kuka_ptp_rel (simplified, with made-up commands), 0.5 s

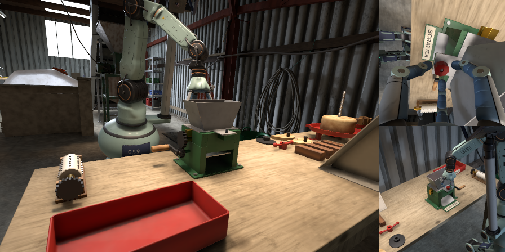R joints -34 -3 123 -18 46 60, 321 178 184, 15 -4 -99, 95 -26 16, 45, tips 0 -31 146, 27 15 147, -26 16 146. Torso joints 158. Base. Camera 996 -246 314, -85 48 -22, 49 87 5

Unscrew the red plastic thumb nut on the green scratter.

PTP_REL {A1 0.00, A2 1.16, A3 0.38, A4 -0.67, A5 -0.95, A6 2.36}
GRIP(45.3)
